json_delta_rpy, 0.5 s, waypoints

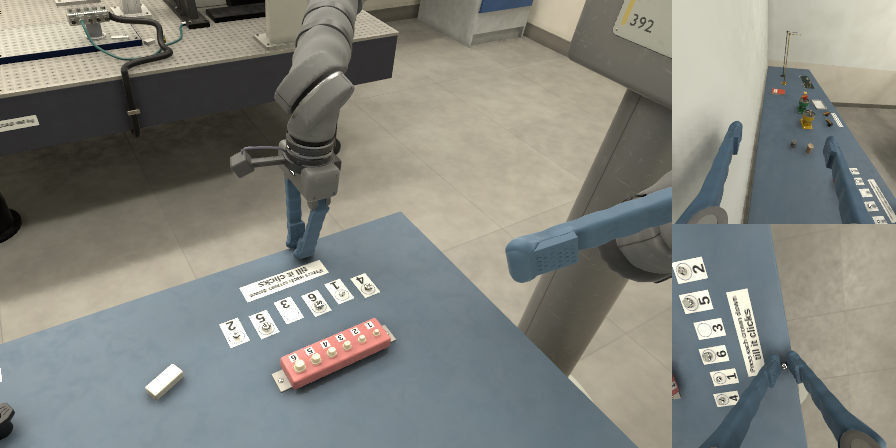R 588 -149 14, 6 0 -100, -1 -100 0, 10. L 646 304 345, 90 -11 -41, -14 -99 -5, 124. Camera 865 368 558, -42 -64 -65, -86 50 6

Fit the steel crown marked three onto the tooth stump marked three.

{"right": {"position": {"x": 0.1, "y": -12.0, "z": -2.9}, "rotation": {"roll": 0.2, "pitch": 0.0, "yaw": 0.3}, "grip": 0.09}, "left": {"position": {"x": 0.2, "y": -0.2, "z": -0.1}}}
